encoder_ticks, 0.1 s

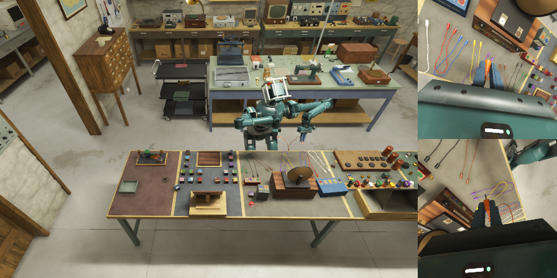R joints 122 37 -90 122 -62 83 -153, 326 -70 1123, 7 16 -98, -85 53 3, 12. L joints 133 42 -107 115 -75 71 73, 443 114 1153, 40 -18 -90, 0 -98 19, 11. Torso joints 393. Base. Camera 1557 -938 2500, -69 15 -71, 23 97 -2
3430,2473,1022,3434,1346,2994,309,12,3566,2524,830,3352,1199,2858,2883,11,393,0,0,2048

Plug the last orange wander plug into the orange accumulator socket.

3430,2474,1022,3434,1346,2994,309,0,3566,2523,831,3352,1199,2858,2883,0,393,4,2,2042
